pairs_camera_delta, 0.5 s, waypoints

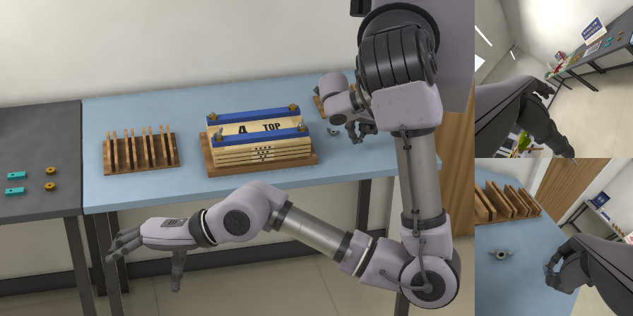R 333 -55 2132, 3 81 58, 86 -32 40, 3, tips 15 34 124, 22 60 125, 5 44 69, -11 40 61, -27 37 55. L -158 193 1363, -41 81 41, 86 50 -11, 96, tips 15 12 123, 26 -105 124, 5 -106 125, -16 -106 122, -40 -102 103. Base. Camera 1264, -3 -81 -59

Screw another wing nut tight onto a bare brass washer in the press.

R: position x=+0 y=-6 z=-4 rotation rx=-0.1 ry=+0.1 rz=+0.0 grip=-3 thumb thumb_x=+1 thumb_y=+7 thumb_z=-2 index index_x=+0 index_y=-6 index_z=-2 middle middle_x=+0 middle_y=+0 middle_z=-3 ring ring_x=+0 ring_y=+1 ring_z=-2 little little_x=+0 little_y=+1 little_z=-3 | L: position x=+0 y=+0 z=+0 | base forward=+0 left=+0 turn_left=+0.0
